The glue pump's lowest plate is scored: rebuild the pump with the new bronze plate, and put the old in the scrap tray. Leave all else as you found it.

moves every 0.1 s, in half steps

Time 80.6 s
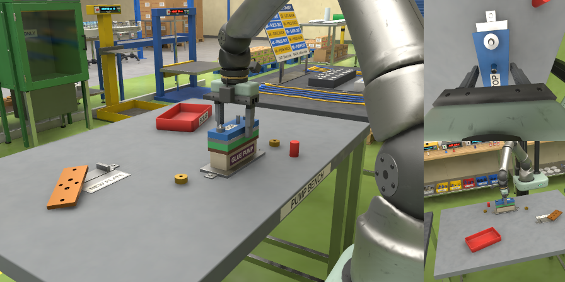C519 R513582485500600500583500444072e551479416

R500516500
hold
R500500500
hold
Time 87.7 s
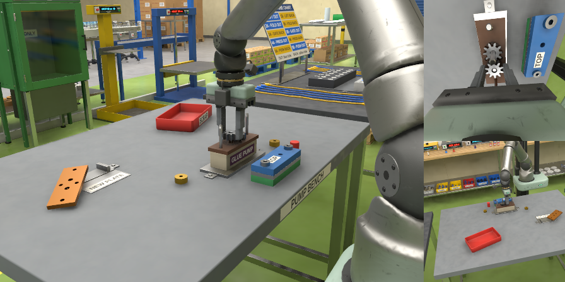C519 R510580481500600500583500444039e550477413

R496444501
R482460502
R465486502
R443514501
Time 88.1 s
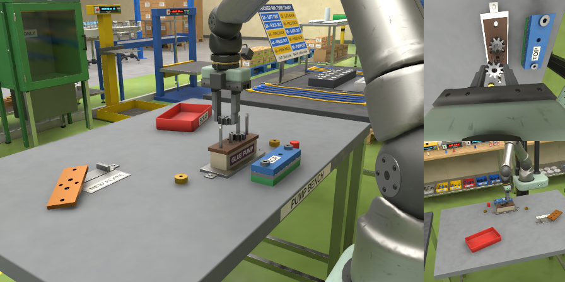C519 R506572482500600500583500444039e549476412

R427534502
R419548505
R419556505
R423560504
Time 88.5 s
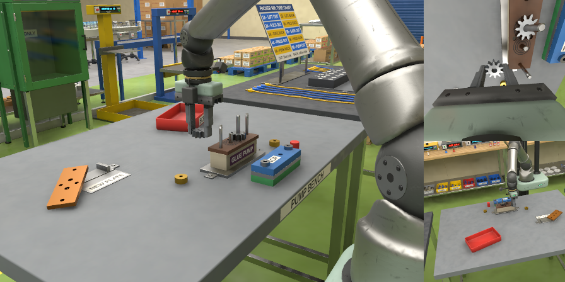C519 R489582483500600500583499444039e539484418

R429562502
R444562503
R459558504
R477542502
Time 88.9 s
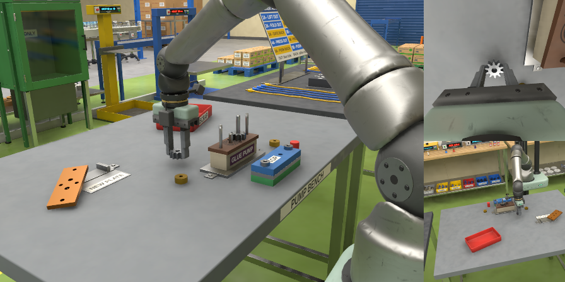C519 R476596483501600500583499444039e529495424

R494526500
R500512500
hold
hold
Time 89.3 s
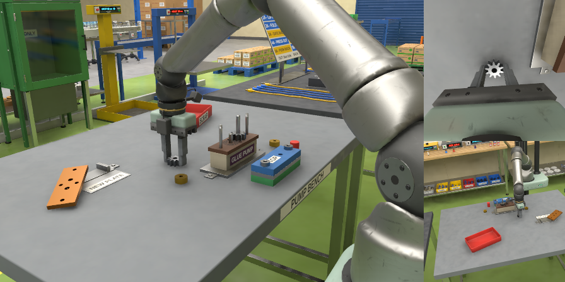C519 R475599484500600500583500444039e528497425

R499502498500500500515
hold
hold
hold
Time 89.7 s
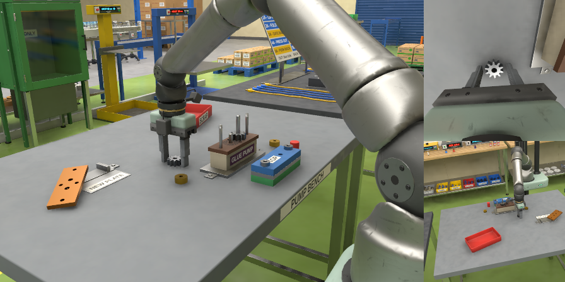C519 R475599483500600500583500444054e528497425

R503496501
R503480501
R506460500500504500500
R525442504500510500500
